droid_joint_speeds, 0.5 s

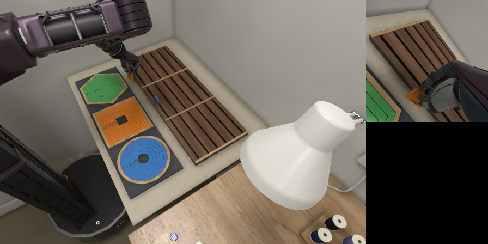R joints 92 25 -129 114 46 -65 112, 435 -63 943, -20 -3 -98, 98 -9 -20, 2, tips 13 32 104, 20 47 105, 6 47 105, -8 33 48, -18 33 43. Torso joints 790. Base. Camera 78 -711 1567, 42 40 -82, 68 -73 -1

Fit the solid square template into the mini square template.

[-0.15, 0.52, 0.13, 0.20, 0.36, 0.08, -1.01, 1.00, 0.000, 0.000, 0.000, 0.000, 0.000, 0.000, 0.000, 0.000, 0.000, -0.002, 0.002, -0.002, 0.000, 0.002, -0.002, 0.002, 0.000, 0.000, 0.000]
